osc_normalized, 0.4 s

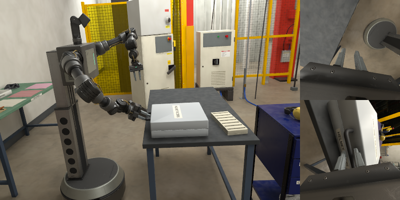R 551 -289 74, 83 21 -52, 53 0 85, 25. L 461 159 242, 8 1 -100, -96 -26 -8, 28. Base. Camera 658 -1725 662, -5 95 -31, 100 4 -6

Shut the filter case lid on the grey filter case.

[-0.074, -0.020, 0.051, 0.000, 0.000, 0.000, 0.55, 0.000, 0.000, 0.000, 0.000, 0.000, 0.000, 0.49, 0.000, 0.000, 0.000]
